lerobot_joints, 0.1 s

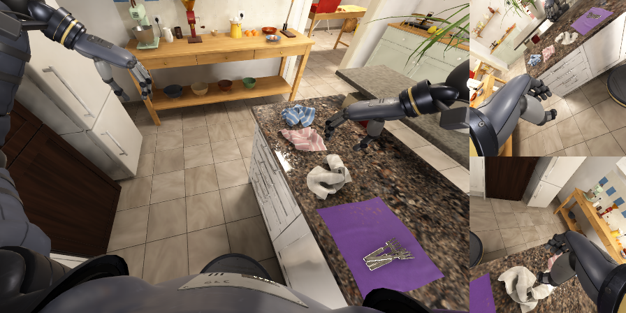R joints 88 75 -71 115 109 -70 -18, 453 -258 233, 0 1 -100, 51 86 0, 55, tips 15 11 124, 21 82 125, 4 82 125, -13 82 122, -28 84 109. L joints 78 61 -42 91 109 -99 -34, 492 319 313, 0 0 -100, -34 94 0, 30, tips 15 -25 124, 21 -69 125, 4 -69 125, -12 -70 122, -28 -72 109. Torso joints 749. Base. Head 6 52. Camera 125 8 544, 62 6 -78, 10 -100 0
{"right_j1.pos": 88.2, "right_j2.pos": 74.7, "right_j3.pos": -71.2, "right_j4.pos": 115.2, "right_j5.pos": 108.5, "right_j6.pos": -70.1, "right_j7.pos": -18.1, "right_grip.pos": 58, "right_thumb_x.pos": 14.7, "right_thumb_y.pos": 11.3, "right_thumb_z.pos": 124.0, "right_index_x.pos": 21.2, "right_index_y.pos": 81.5, "right_index_z.pos": 125.3, "right_middle_x.pos": 3.9, "right_middle_y.pos": 81.8, "right_middle_z.pos": 125.1, "right_ring_x.pos": -12.7, "right_ring_y.pos": 82.1, "right_ring_z.pos": 121.6, "right_little_x.pos": -27.8, "right_little_y.pos": 83.9, "right_little_z.pos": 109.3, "left_j1.pos": 78.4, "left_j2.pos": 61.5, "left_j3.pos": -41.9, "left_j4.pos": 91.1, "left_j5.pos": 109.4, "left_j6.pos": -98.8, "left_j7.pos": -34.3, "left_grip.pos": 31, "left_thumb_x.pos": 15.1, "left_thumb_y.pos": -24.5, "left_thumb_z.pos": 124.4, "left_index_x.pos": 20.9, "left_index_y.pos": -69.4, "left_index_z.pos": 125.5, "left_middle_x.pos": 4.1, "left_middle_y.pos": -69.1, "left_middle_z.pos": 125.3, "left_ring_x.pos": -12.4, "left_ring_y.pos": -70.0, "left_ring_z.pos": 121.7, "left_little_x.pos": -27.6, "left_little_y.pos": -71.9, "left_little_z.pos": 109.1, "t1.pos": 748.9, "forward.pos": 0.0, "left.pos": 0.0, "turn_left.pos": 0.0, "pan.pos": 5.7, "tilt.pos": 51.7}

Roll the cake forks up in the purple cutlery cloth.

{"right_j1.pos": 88.2, "right_j2.pos": 74.7, "right_j3.pos": -71.2, "right_j4.pos": 115.2, "right_j5.pos": 108.5, "right_j6.pos": -70.1, "right_j7.pos": -18.1, "right_grip.pos": 58, "right_thumb_x.pos": 14.8, "right_thumb_y.pos": 11.4, "right_thumb_z.pos": 124.0, "right_index_x.pos": 21.2, "right_index_y.pos": 81.7, "right_index_z.pos": 125.3, "right_middle_x.pos": 3.9, "right_middle_y.pos": 81.8, "right_middle_z.pos": 125.1, "right_ring_x.pos": -12.6, "right_ring_y.pos": 82.0, "right_ring_z.pos": 121.5, "right_little_x.pos": -27.8, "right_little_y.pos": 84.1, "right_little_z.pos": 109.2, "left_j1.pos": 78.4, "left_j2.pos": 61.5, "left_j3.pos": -41.9, "left_j4.pos": 91.1, "left_j5.pos": 109.3, "left_j6.pos": -98.8, "left_j7.pos": -34.3, "left_grip.pos": 31, "left_thumb_x.pos": 15.2, "left_thumb_y.pos": -24.5, "left_thumb_z.pos": 124.5, "left_index_x.pos": 20.9, "left_index_y.pos": -69.4, "left_index_z.pos": 125.1, "left_middle_x.pos": 4.1, "left_middle_y.pos": -68.4, "left_middle_z.pos": 124.9, "left_ring_x.pos": -12.4, "left_ring_y.pos": -69.9, "left_ring_z.pos": 121.7, "left_little_x.pos": -27.6, "left_little_y.pos": -71.7, "left_little_z.pos": 109.1, "t1.pos": 748.9, "forward.pos": 0.0, "left.pos": 0.0, "turn_left.pos": -0.7, "pan.pos": 5.6, "tilt.pos": 51.7}
